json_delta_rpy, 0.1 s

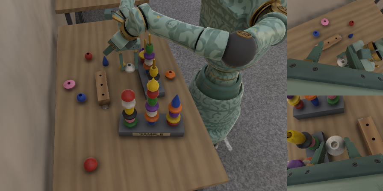R 573 27 129, 15 63 -76, 97 -25 -1, 49. L 640 44 273, 40 -49 -77, -77 -64 0, 60. Base. Camera 768 720 826, -22 -58 -78, -93 36 0

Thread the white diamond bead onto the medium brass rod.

{"right": {"position": {"x": -2.3, "y": -5.1, "z": 19.7}, "rotation": {"roll": 0.1, "pitch": -0.1, "yaw": -3.6}, "grip": 0.42}}
